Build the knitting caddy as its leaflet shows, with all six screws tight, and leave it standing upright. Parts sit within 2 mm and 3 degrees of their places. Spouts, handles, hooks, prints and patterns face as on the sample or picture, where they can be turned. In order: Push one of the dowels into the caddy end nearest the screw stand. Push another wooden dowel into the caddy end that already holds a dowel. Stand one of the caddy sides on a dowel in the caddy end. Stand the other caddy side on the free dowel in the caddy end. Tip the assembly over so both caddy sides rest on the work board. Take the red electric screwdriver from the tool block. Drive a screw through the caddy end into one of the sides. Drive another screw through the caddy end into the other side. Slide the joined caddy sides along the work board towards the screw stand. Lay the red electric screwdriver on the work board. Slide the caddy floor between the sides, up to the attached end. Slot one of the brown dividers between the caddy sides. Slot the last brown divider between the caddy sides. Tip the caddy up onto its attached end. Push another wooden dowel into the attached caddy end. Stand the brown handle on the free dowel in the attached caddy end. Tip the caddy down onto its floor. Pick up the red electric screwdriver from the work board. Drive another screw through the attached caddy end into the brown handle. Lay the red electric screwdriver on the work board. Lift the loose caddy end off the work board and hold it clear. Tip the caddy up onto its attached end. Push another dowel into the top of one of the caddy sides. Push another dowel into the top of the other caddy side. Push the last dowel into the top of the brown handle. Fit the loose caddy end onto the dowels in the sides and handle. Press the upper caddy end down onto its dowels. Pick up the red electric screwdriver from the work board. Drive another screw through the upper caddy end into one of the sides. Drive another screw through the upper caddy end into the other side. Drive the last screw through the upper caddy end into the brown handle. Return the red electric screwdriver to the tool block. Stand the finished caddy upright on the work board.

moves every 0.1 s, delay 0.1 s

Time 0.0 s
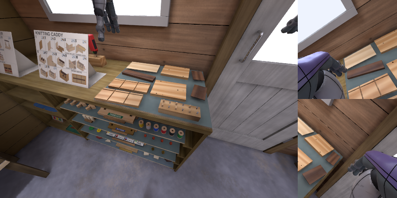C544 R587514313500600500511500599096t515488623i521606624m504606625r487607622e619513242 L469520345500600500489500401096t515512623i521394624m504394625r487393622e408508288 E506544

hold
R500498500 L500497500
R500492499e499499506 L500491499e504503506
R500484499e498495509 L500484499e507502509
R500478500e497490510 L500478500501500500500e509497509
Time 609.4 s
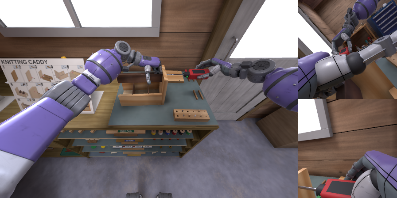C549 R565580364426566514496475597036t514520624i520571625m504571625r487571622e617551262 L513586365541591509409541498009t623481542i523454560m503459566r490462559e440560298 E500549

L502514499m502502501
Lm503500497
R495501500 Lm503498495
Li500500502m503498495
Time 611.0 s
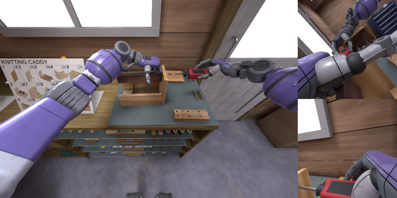C549 R565580364427566514496475597036t514520624i521571625m504571625r487572622e617551262 L513586365542590508409542498009t623481542i523453560m504461566r490462559e440561298 E500549

Lm503497496
Lm503498497
Li500500501m502500499
R495501500 Lm499503502
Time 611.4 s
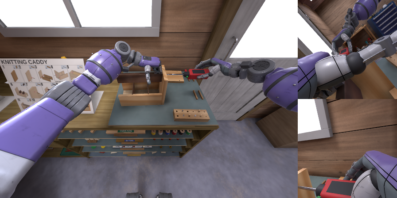C549 R565580364427566514496475597036t514520624i521571625m504571625r487572622e617551262 L514586365542590508409542499011t623481542i523454560m508457561r490462559e440560299 E500549

Lm497504503
hold
Lm497502505
Lm497502505
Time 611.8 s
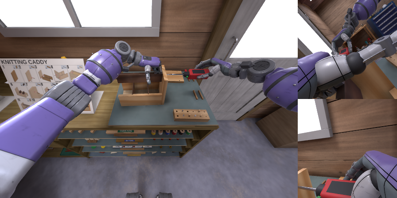C549 R565580364427566514496475597036t514520624i521571625m504571625r487571622e617551262 L514586365542590508409542499009t623481542i523454560m505460563r490462559e440560299 E500549

Lm499500504
Rt507539486r500495499 L501513499500500502500m501498501
Lm503496499
Lm503496498
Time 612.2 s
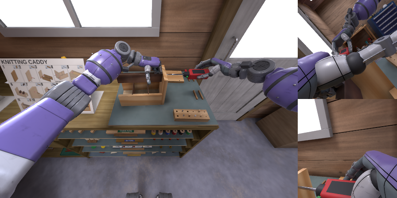C549 R565580364427566514496475597036t514520624i521571625m504571625r487571622e617551262 L514586364542590509409542499009t623481542i523453560m504461566r490462559e440561298 E500549

Lm503496498
Lm503497498
Lm502499499
Lm500503501
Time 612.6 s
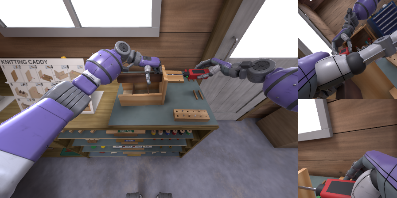C549 R565580364427566514496475597036t514520624i521571625m504571625r487571622e617551262 L514586364542590509409542499011t623481542i523453560m507456562r490462559e440560298 E500549

Lm498504502
Lm497504502
Lm497503503
Lm497502504
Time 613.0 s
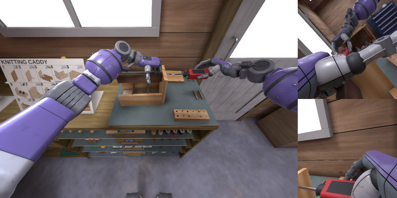C549 R565580364427566514496475597036t514520624i521571625m504571625r487571622e617551262 L514586364542591508409542499009t623481542i523454560m505460563r490462559e440560298 E500549

Lm498501504
Lm500499503
Lm503497500
Lm503496499
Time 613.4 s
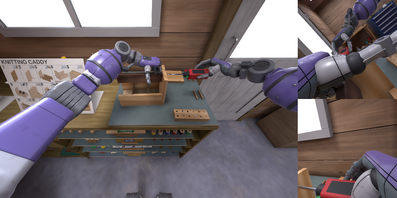C549 R565580364427566514496475597036t514520624i521571625m504571625r487571622e617551262 L514586364542590508409542499009t623481542i523453560m503462566r490462559e440561298 E500549

R495501501 Lm503496498
R494501501 L502513499m503496498
L503513499
R493501500 Lm501500501
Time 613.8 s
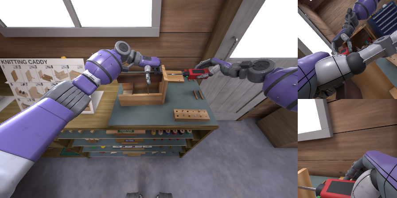C549 R565580364427566514496475597036t514520624i521571625m504571625r487571622e617551262 L514586364542590509409542499011t623481542i523453560m507457562r490462559e440561298 E500549

Lm499503503
R493501500 Lm497503503
Lm497503504
R493501500 Lm497502504
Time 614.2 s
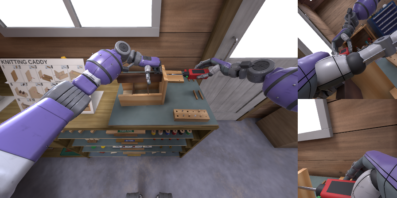C549 R565580364427566515496475597036t514520624i521571625m504571625r487572622e617551262 L514586365542590509409542499010t623481542i523454560m506459563r490462559e440560298 E500549

Lm497502505
Li500500501m499500504
Lm501498502
R492501500t508539485r501495499 Lm503496500
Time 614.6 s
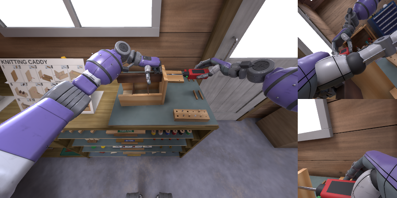C549 R565580364427566515496475597036t514520624i521571625m504571625r487572622e617551262 L514586365542590509409542498009t623481542i523453560m503462566r490462559e440561298 E500549

Lm503495499
Lm503495499
Lm503496500
Lm502498502
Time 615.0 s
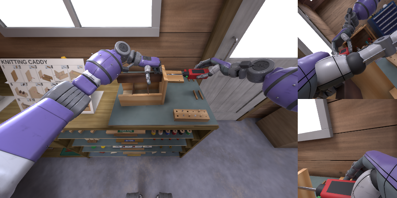C549 R564580364427566515496474597036t514520624i521571625m504571625r488572622e617551262 L514586364542590509409542499011t623481542i523453560m506457562r490462559e440561298 E500549

Lm500501504
Lm498502505
R493502500 Lm497502505
Lm497502505
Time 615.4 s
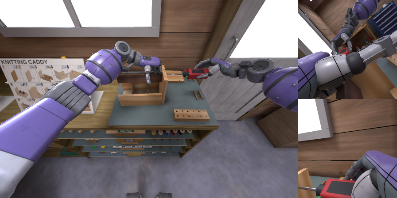C549 R564580364427566515496474597036t514520624i521571625m504571625r488572622e617551262 L513586365542590509409542499010t623481542i523453560m506458563r490462559e440560298 E500549

Lm497502505
hold
Lm500500502
Lm502498500
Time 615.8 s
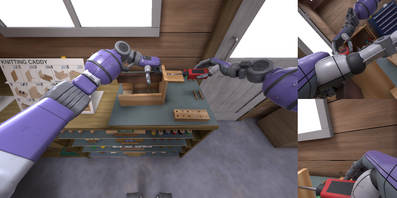C549 R564580364427566515496474597036t514520624i521571625m504571625r488572622e617551262 L513586365542590509409542498009t623481542i523453560m503462566r490462559e440561298 E500549

Lm503496498
Lm503496498
L503513498m503496498
Lm502497500
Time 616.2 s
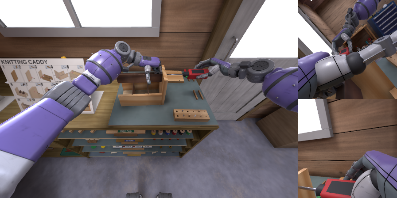C549 R564580364427566515496474597036t514520624i521571625m504571625r488572622e617551262 L514586365542590509409542499010t623481542i523453560m506458563r490462559e440561298 E500549

Lm501500502
Lm499502504
Lm498502504
Lm497502505
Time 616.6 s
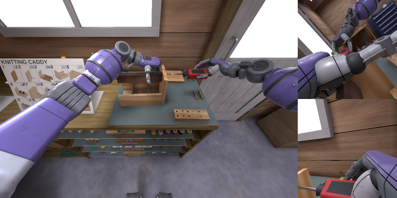C549 R564580364427566515496474597036t514520624i521571625m504571625r488572622e617551262 L514586365542590509409542499010t623481542i523453560m507458562r490462559e440560298 E500549

Lm497502505
Rt509539485 Lm497501505
Lm499500504
Lm501498502
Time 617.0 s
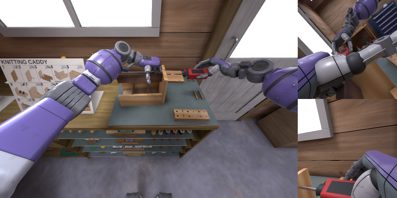C549 R564580364427566515496474597036t515520624i521571625m504571625r488572622e617551262 L514586365542590509409542498009t623481542i523453560m503462566r490462559e440561298 E500549

Lm503497500
Lm503495499
Lm503495499
Lm503496500
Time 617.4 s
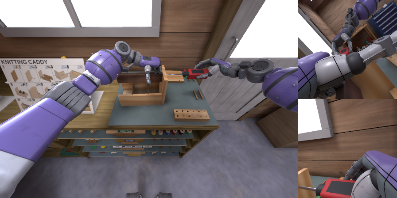C549 R564580364427566515496474597036t515520624i521571625m504571625r488572622e617551262 L514586364542590509409542498010t623481542i523453560m506459563r490462559e440561298 E500549

Lm502498502
Lm500502504
Lm498502504
Lm497502504
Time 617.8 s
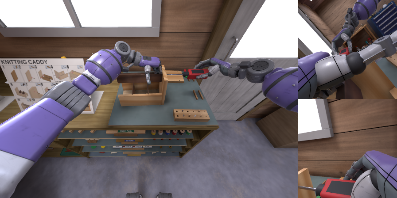C549 R564580364427566514496474597036t515520624i521571625m504571625r488572622e617551262 L514586364542590509409542499011t623481542i523453560m507458562r490462559e440561298 E500549

Lm497502505
Lm497502505
Lm498502504
R494501500 L504513497502501502500m500500502
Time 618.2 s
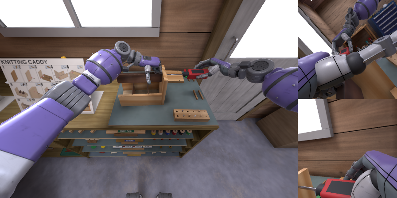C549 R564580364427566515496474597036t515520624i521571625m504571625r488571621e617551262 L514586365542590509409542498009t623481542i523453560m503461565r490462559e440561298 E500549

R493501500 L504513497503501502500m502498500
L505513497503500502500m503496499
R492501500 L505513497503500503500m503496499
Li500500501m503495500
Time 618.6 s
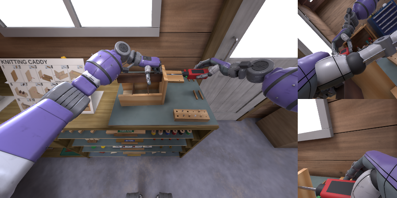C549 R564580364427566515496474597036t515520624i521571625m504571625r488572622e617551262 L514586365542590512409543499009t623481542i523453559m505460564r490462559e438562298 E500549

R491502500 Lm502496501
Lm501498502
Lm499501505
Lm497501506
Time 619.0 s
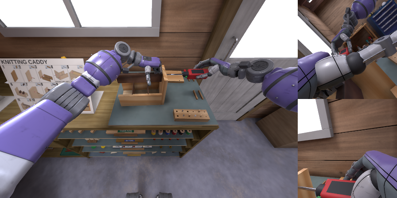C549 R564580364427567515496474597036t514520624i521571625m504571625r488572622e617551262 L514586365542590513409542500011t623481542i523454559m507457561r490462559e438562298 E500549

Lm497501506
Lm497501507
R491501499 L505513497500501502500m498501507
hold
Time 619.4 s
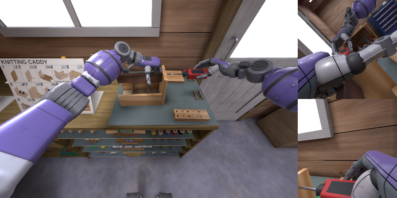C549 R564580364427566515496474597036t514520624i521571625m504571625r488572622e617551262 L514586365542590513409542500009t623481542i523453560m504461565r490462559e438562297 E500549

hold
R491502500 L505513496
hold
hold
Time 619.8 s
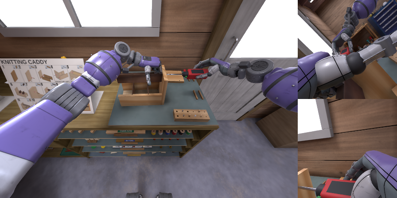C549 R563580364427567515496474597036t514520624i521571625m504571625r488572622e617551262 L514586365542590513410543500008t623481542i523453560m503463567r490462559e438562297 E500549

R491501499
hold
hold
hold
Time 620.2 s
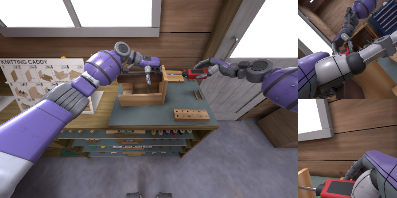C549 R563580364427567515496474597036t514520624i521571625m504571625r488572622e617551262 L514586365542590513410543500008t623481542i523453560m503463567r490462559e438562297 E500549

Rt510539485i498479494r500496500
hold
R491501499
R491501500t511539485r500495499
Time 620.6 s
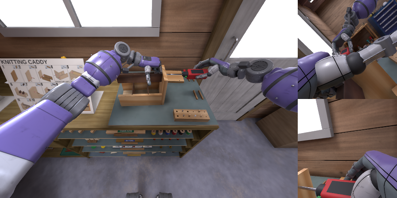C549 R563580364427567515496474597036t514520624i519571625m503571625r487572622e617551262 L514586365542590513410543500008t623481542i523453560m503463567r490462559e438562297 E500549

hold
hold
hold
hold
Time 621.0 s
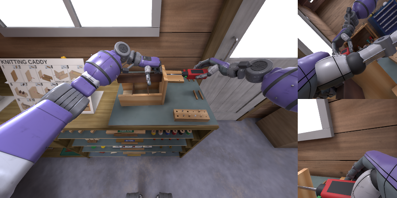C549 R563580364427567515496474597036t514520624i519571625m503571625r487572622e617551262 L514586365542590513410543500008t623481542i523453560m503463567r490462559e438562297 E500549

hold
hold
hold
hold
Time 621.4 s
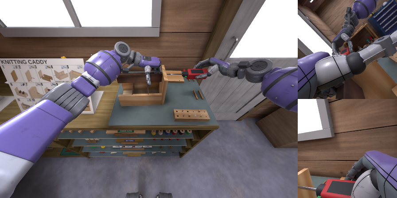C549 R563580364427567515496474596036t514520624i519571625m503571625r487572622e617551262 L514586365542590513410543500008t623481542i523453560m503463567r490462559e438562297 E500549

hold
hold
hold
hold
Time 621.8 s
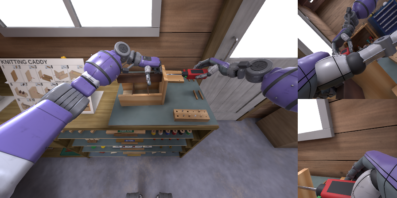C549 R563580364427567515496474596036t514520624i519571625m503571625r487572622e617551262 L514586365542590513410543500008t623481542i523453560m503463567r490462559e438562297 E500549

hold
hold
hold
hold
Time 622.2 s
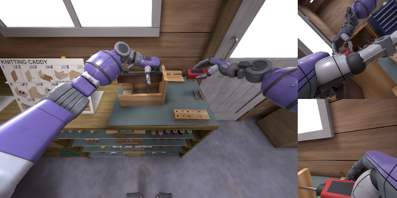C549 R563580364427567515496474596036t514520624i519571625m503571625r487572622e617551262 L514586365542590513410543500008t623481542i523453560m503463567r490462559e438562297 E500549

hold
R494501500
L504513496
R495501501
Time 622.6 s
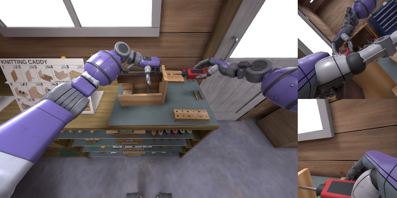C549 R563580364427567514496474597036t514520624i519571625m503571625r487571622e617551262 L514586365542590513410543500008t623481542i523453560m503463567r490462559e438562297 E500549

R496501501499500501500 L503513496e499501499
R497501501 L502513496
R498501501
R499501501 L502513497m499499504
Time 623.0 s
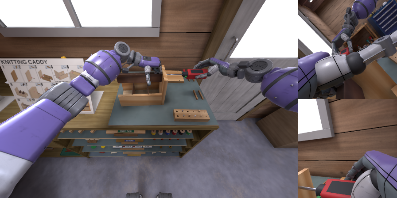C549 R563580364426566514495474597036t515520624i519571625m503571625r487571622e616551262 L513586365542590513409542500009t623481542i523453560m503462568r490462559e438561298 E500549

R499500501t509539485i501479493 Lm499499505
R499500501 L501513497m499499505
Lm499499505
R499500501
hold
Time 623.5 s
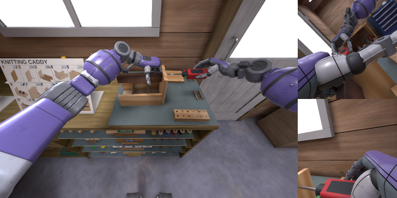C549 R563580364426566514495475597036t515520624i521571625m504571625r487571622e616551262 L513586365541590513409542500008t623481542i523453560m502463570r490462559e438561298 E500549

Lm500499503
hold
hold
Rt507539485
R500500501
hold
hold
hold
R500500501
hold
hold
Lm500499502
hold
hold
hold
R501500501
Rt506539485r501495499
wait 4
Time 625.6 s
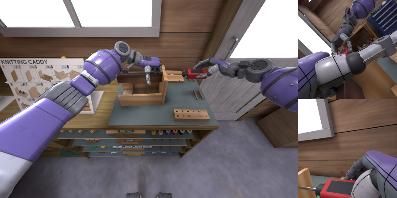C549 R563580364426566514495475597036t515521624i521571625m504571625r488571622e616551262 L513586365541590513409542500008t623481542i523453560m502463569r490462559e438561298 E500549

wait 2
L502514497
R500500501
R498500500 L503514497
R497500500 Lm500499502
R496500499 L504514497
R495501499
R494501499 L505514497m500499502
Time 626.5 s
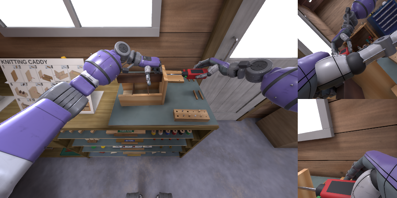C549 R563580364427566514496474597036t514521624i520571625m504571625r488572622e617551262 L514586365542590513409542500008t623481542i523453560m502463569r490462559e438561298 E500549

R493501499
R492501499 L506514497
R491501499 Lm500499502
L506514497
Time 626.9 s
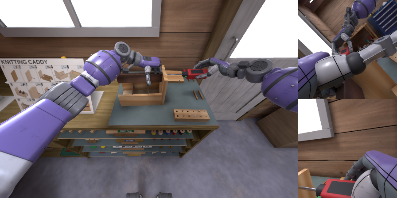C549 R563580364427566515497474597036t513520624i520571625m504571625r488572622e617551262 L514586365542590513410543500008t623481542i523453560m502464568r490462559e438561298 E500549

R491502500
R491502500 L506514497
Lm500499501
hold
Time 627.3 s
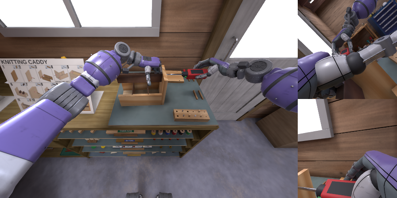C549 R563580364427566516497474596036t512520624i520570625m504571625r488572622e617551262 L514586365543589513410543500008t623481542i523453559m502464568r490462559e438561298 E500549

R490502499
Lm500499502
hold
Rt511540485i500481494m501489496 Lm500499501
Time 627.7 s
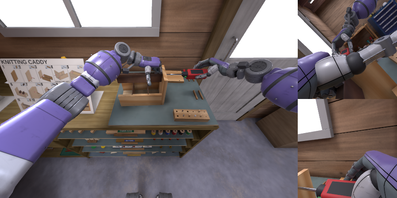C549 R563580364427566516497474596036t512520624i520570625m503571625r487572622e617551261 L514586365543589514410543500007t623481542i523453559m502464567r490462559e438561298 E500549

hold
hold
R490501499 L505514497
hold
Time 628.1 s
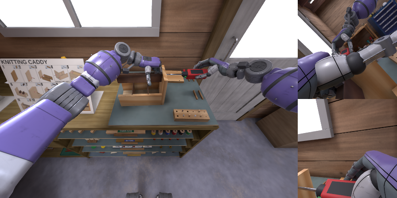C549 R562580364427566516497474596036t512520624i520570625m504571624r488572622e617551261 L514586365543589514410543500007t623481542i523453559m502464566r490462559e438561298 E500549

Lm500499502
Rt506539486i500479494m500489497 Lm500500501
R490502500
hold
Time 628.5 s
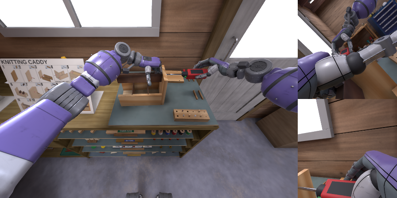C549 R562579364427566516497474596036t511520624i520570625m504571624r487572622e617550262 L514586365543589514410543500007t623481542i523453559m502465566r490462559e438561298 E500549

R490502499 Lm500499502
hold
Lm500499501
hold
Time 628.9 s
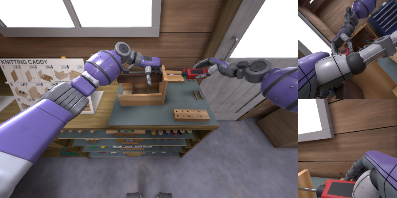C549 R562579364427566516497474596036t510520624i520570625m503571624r487572622e617550261 L514586365542590514410543500007t623481542i523453559m502465566r490462559e438561298 E500549

Rt510539486i500480494
hold
hold
hold
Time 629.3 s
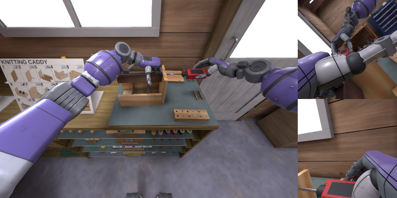C549 R562579364427566516497474596036t511520624i521570625m503571624r487572622e617550262 L514586365542590513410543500007t623481542i523453559m502465565r490462559e438561298 E500549

hold
hold
hold
hold
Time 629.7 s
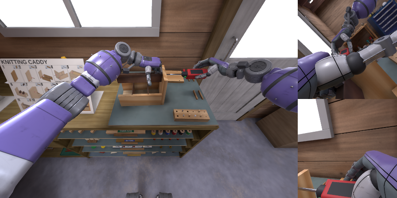C549 R562579364427566516497474596036t511520624i521570625m503571624r487572622e617550262 L514586365542590513410543500007t623481542i523453559m502465565r490462559e438561298 E500549

Lm500500501
Rt511539486
hold
hold
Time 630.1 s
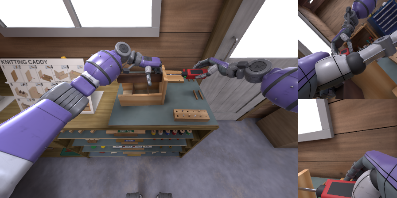C549 R562579364427566516497474596036t511520624i521570625m503571624r487572622e617550262 L514586365542590513410543500007t623481542i523453559m502465565r490462559e438561298 E500549

hold
hold
hold
hold
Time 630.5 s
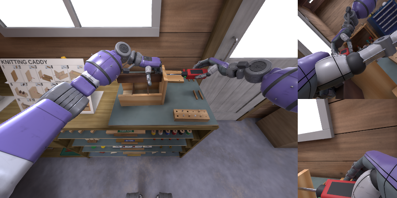C549 R562579364427566516497474596036t511520624i521570625m503571624r488572622e617550262 L514586365542590513410543500007t623481542i523453559m502466565r490462559e438561298 E500549

hold
hold
Lm500500501
hold
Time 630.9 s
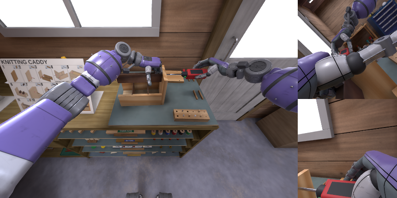C549 R562579364427566516497474596036t511520624i521570625m503571624r488572622e617550262 L514586365542590513410543500007t623481542i523453559m502466565r490462559e438561298 E500549

hold
hold
hold
Rt511540485r500495499
